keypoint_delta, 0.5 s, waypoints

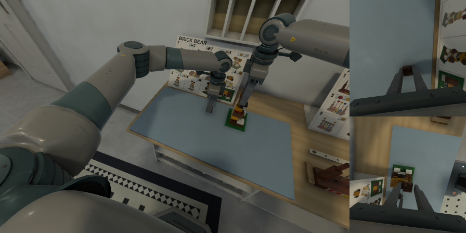R 290 401 453, 0 100 1, -42 1 -91, 44. L 188 548 543, 1 100 -1, 32 0 95, 30. Camera 577, 0 75 66, 100 0 0

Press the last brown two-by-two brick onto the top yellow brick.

R522475487 L524450494490500472508500530
